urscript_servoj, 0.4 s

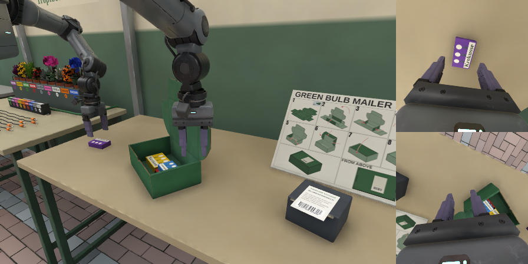R joints 96 37 -118 88 -66 6 70, 528 -259 188, 0 0 -100, -95 32 0, 40. L joints 70 69 -118 128 -54 -32 97, 244 310 76, 0 0 -100, 68 73 0, 78. Torso joints 529. Base. Camera 374 -795 458, 28 89 -37, 95 -31 -3
servoj([1.6730, 0.6442, -2.0545, 1.5336, -1.1567, 0.0984, 1.2136]) # right
rq_move(146) # right
servoj([1.2250, 1.2077, -2.0555, 2.2256, -0.9381, -0.5619, 1.6845]) # left
rq_move(44) # left
set_torso([0.529])
set_base([0.000, 0.000, 0.0000])

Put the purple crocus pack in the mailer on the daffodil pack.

servoj([1.1382, 1.1688, -2.0709, 2.1228, -0.8133, -0.5761, 1.5883]) # left
set_base([0.000, 0.000, -0.0001])
